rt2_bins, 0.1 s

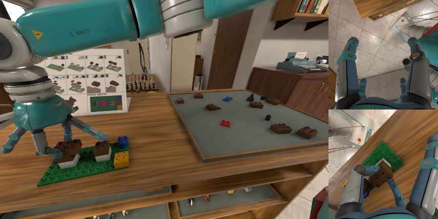R 459 25 891, 0 1 -100, 93 -37 0, 26, tips 0 -20 122, 98 0 106, 0 19 122, -93 0 112. L 305 327 1307, -1 0 -100, 0 -100 0, 126, tips 0 73 123, 73 0 123, 0 -73 123, -73 0 123. Base. Head -35 28. Camera 151 -53 1098, 72 -51 -46, -58 -82 0

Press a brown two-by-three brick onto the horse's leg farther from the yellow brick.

0 128 128 128 128 128 128 196 128 127 128 128 128 128 128 129 128 128 128 128 128 128 128 128 128 128 0 128 128 128 128 128 128 128 128 128 128 128 128 128 128 128 128 128
